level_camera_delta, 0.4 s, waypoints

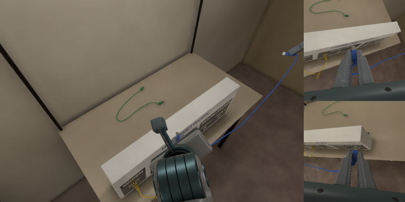R 602 497 669, -58 81 9, 72 46 53, 12. L 80 493 253, 14 75 65, 79 -48 38, 12. Base. Camera 997, 0 78 63, 100 0 0

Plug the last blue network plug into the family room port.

R502499499500500500488 L501499498500500500488 B500500500
